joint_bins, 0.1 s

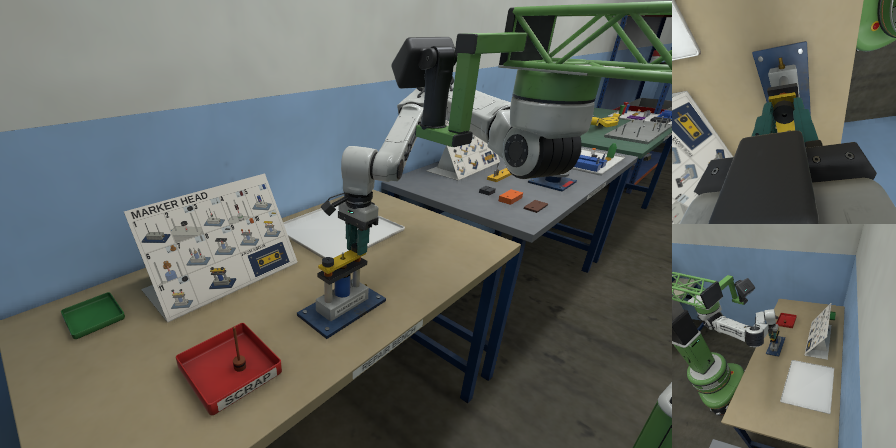R joints 18 100 -109 140 82 -70 -158, 617 237 973, 0 0 -100, -99 -16 0, 27. Torso joints 462. Base. Camera -83 773 1484, 74 -50 -45, -56 -83 0

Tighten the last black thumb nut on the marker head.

129 126 130 128 128 126 152 0 128 128 128 128
